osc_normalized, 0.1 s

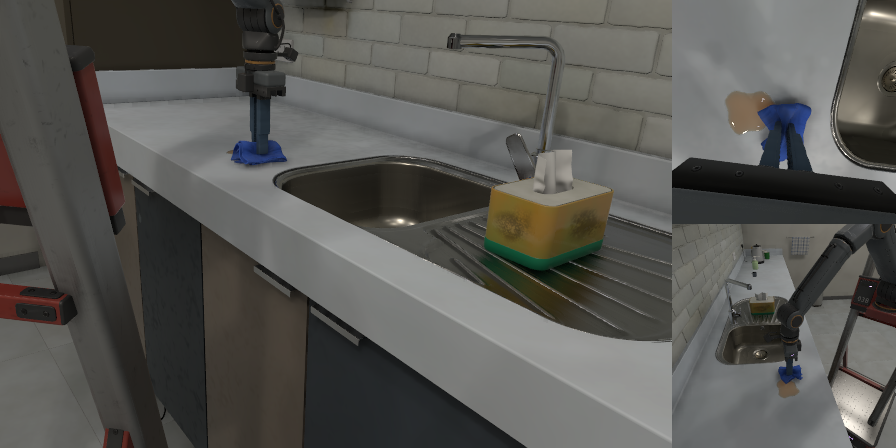R 628 -201 889, 0 0 -100, -71 -71 0, 10. Camera -623 -524 1193, 93 11 -35, 13 -99 5

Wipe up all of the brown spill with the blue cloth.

[0.003, 0.004, -0.005, 0.000, 0.000, 0.000, 0.91]
